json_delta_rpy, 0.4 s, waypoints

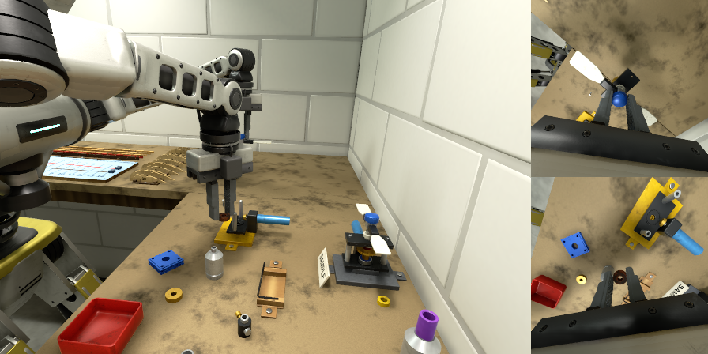R 448 -24 960, 0 1 -100, 73 68 0, 23. L 433 350 1030, 0 0 -100, 90 44 0, 23. Base. Camera 553 -536 1210, -5 94 -33, 100 6 3

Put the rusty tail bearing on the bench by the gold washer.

{"right": {"position": {"x": -7.7, "y": -91.4, "z": -7.2}, "rotation": {"roll": -0.2, "pitch": 0.2, "yaw": -0.6}, "grip": 0.00}, "left": {"position": {"x": 0.1, "y": -0.4, "z": 0.5}, "rotation": {"roll": 0.1, "pitch": 0.0, "yaw": 0.0}, "grip": 0.00}, "base": {"forward": -0.3, "left": 0.0, "turn_left": 0.0}}
